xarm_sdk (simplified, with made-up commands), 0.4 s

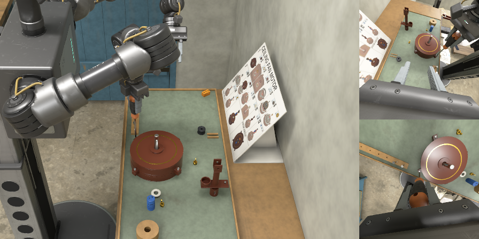R 327 60 217, 0 0 -100, 60 -80 0, 33. L 462 244 289, 1 -71 -71, -100 -1 0, 46. Base. Camera 405 -1148 1294, 5 73 -69, 100 -4 4
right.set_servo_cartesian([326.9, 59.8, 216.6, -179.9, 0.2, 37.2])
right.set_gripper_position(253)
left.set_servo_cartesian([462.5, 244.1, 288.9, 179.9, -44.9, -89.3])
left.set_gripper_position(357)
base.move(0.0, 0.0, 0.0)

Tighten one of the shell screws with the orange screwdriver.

right.set_servo_cartesian([326.7, 59.1, 217.3, -179.6, 0.1, 93.3])
right.set_gripper_position(3)
left.set_servo_cartesian([462.4, 244.0, 289.0, 179.9, -44.9, -89.3])
